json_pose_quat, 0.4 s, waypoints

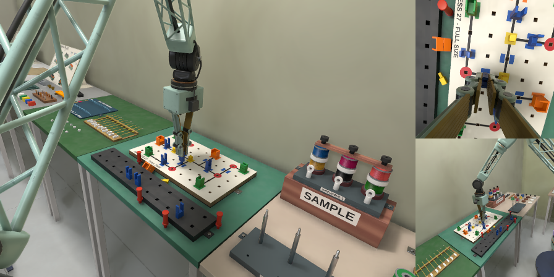R 698 380 68, 0 0 -100, 100 0 0, 11. Base. Camera 103 -249 530, 69 58 -43, 67 -74 7
{"arm": {"position": [0.698, 0.380, 0.068], "rotation": [0.001, -0.708, -0.706, 0.000], "gripper": 0.011}, "base": [0.000, 0.000, 0.000]}

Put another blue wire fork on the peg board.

{"arm": {"position": [0.698, 0.380, 0.056], "rotation": [-0.001, -0.707, -0.707, 0.002], "gripper": 0.000}}
